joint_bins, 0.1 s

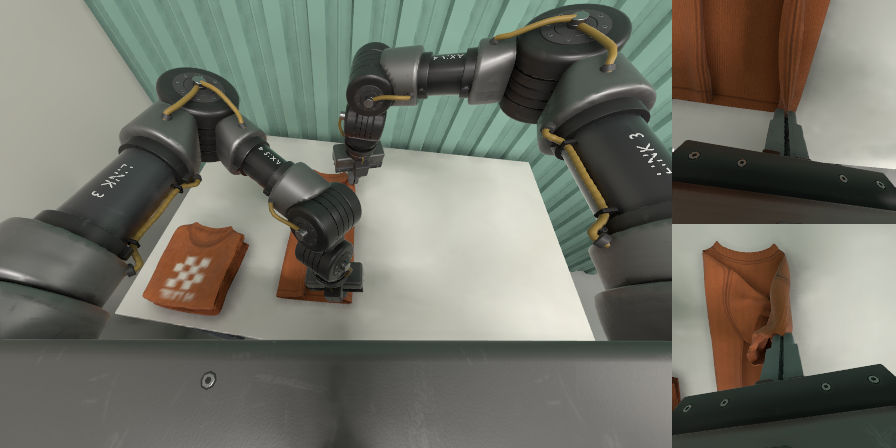R joints 97 6 -106 87 -71 -1 -20, 571 -46 130, 17 4 -98, 18 -98 -1, 2. L joints 88 -5 -111 126 -67 -18 33, 289 -12 52, -2 -15 -99, -8 -99 15, 3. Torso joints 740. Base. Head 0 58. Camera 119 0 621, 53 0 -85, 0 -100 0

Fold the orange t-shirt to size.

131 133 123 135 133 129 139 10 130 122 129 124 125 133 131 11 128 128 128 128 128 128
